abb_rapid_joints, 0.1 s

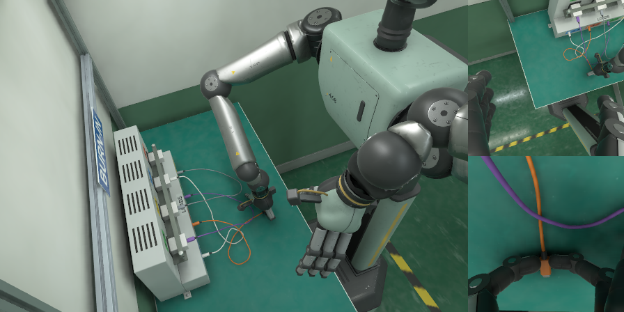R joints 72 16 -128 99 -53 -18 -107, 328 -92 0, -10 -3 -99, 17 -99 2, 8, tips 0 -15 128, 23 99 132, 0 10 130, -23 100 131. L joints 9 120 30 141 -65 36 -127, 379 271 546, 32 -18 -93, -36 -93 5, 126, tips 0 76 145, 23 -74 147, 0 -74 147, -23 -74 147. Torso joints 889. Base. Camera 555 506 1110, -15 -63 -76, -94 33 -10
T_ROB_R: MoveAbsJ [72.1,15.6,-127.5,99.4,-53.0,-18.1,-107.4], vmax, fine, tool0;
T_ROB_R: g_MoveTo 7.6;
T_ROB_R: Set_thumb [0.0,-14.8,127.8];
T_ROB_R: Set_index [23.0,99.5,131.8];
T_ROB_R: Set_middle [0.0,10.5,129.5];
T_ROB_R: Set_ring [-23.0,100.3,131.3];
T_ROB_L: MoveAbsJ [9.5,120.1,30.1,141.0,-64.7,35.9,-127.0], vmax, fine, tool0;
T_ROB_L: g_MoveTo 126.1;
T_ROB_L: Set_thumb [0.0,75.8,144.9];
T_ROB_L: Set_index [23.0,-74.1,146.5];
T_ROB_L: Set_middle [0.0,-74.1,146.5];
T_ROB_L: Set_ring [-23.0,-74.1,146.5];
Set_torso [889.1];
Set_base [0.0,0.0,0.0];

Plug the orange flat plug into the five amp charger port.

T_ROB_R: MoveAbsJ [74.0,17.4,-126.8,103.1,-53.7,-18.2,-106.4], vmax, fine, tool0;
T_ROB_R: g_MoveTo 0.0;
T_ROB_R: Set_thumb [0.0,2.2,117.8];
T_ROB_R: Set_index [23.0,91.5,137.9];
T_ROB_R: Set_middle [0.0,-14.5,111.5];
T_ROB_R: Set_ring [-23.0,93.3,136.3];
T_ROB_L: MoveAbsJ [9.6,120.1,30.2,141.0,-64.8,36.0,-127.0], vmax, fine, tool0;
Set_base [0.0,-0.1,0.0];
